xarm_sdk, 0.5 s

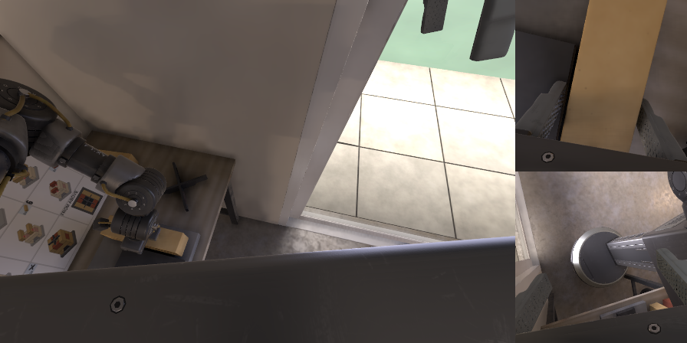R 330 -212 1358, -43 -20 -88, -89 25 38, 110. L 311 311 789, 10 31 -95, 95 -30 1, 71. Base. Camera 114 -5 1496, 47 -4 -88, -8 -100 0
right.set_servo_cartesian([329.8, -212.1, 1358.0, 156.9, -16.6, -98.7])
right.set_gripper_position(850)
left.set_servo_cartesian([310.7, 311.0, 788.8, 179.7, -18.9, 72.7])
left.set_gripper_position(549)
base.move(0.0, 0.0, 0.0)

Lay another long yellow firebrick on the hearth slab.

right.set_servo_cartesian([330.2, -211.7, 1358.1, 156.9, -16.6, -98.7])
left.set_servo_cartesian([310.8, 311.1, 803.9, 179.9, -18.9, 72.7])
left.set_gripper_position(571)
